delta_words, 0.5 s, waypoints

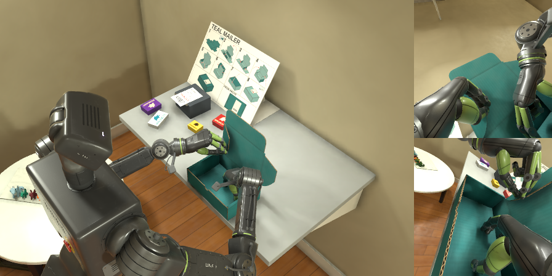R 75 1230 970, 0 100 1, -28 -1 96, 65, tips 14 8 124, 24 88 125, 6 88 125, -10 40 66, -21 39 60. L 45 1113 1066, 83 55 10, -55 83 -6, 0, tips 15 -40 123, 24 -49 125, 6 -48 124, -9 -41 60, -21 -40 55. Base. Camera 2047, -1 70 71, 100 1 0

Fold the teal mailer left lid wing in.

R left 1 down 13 near 1 tipaway 0 close 15t501506501i500499500m500501501r500500500l501500500 L right 27 down 2 away 11 ccw 4t500497499i500501500m500499500r500500500l501500499 B500500501
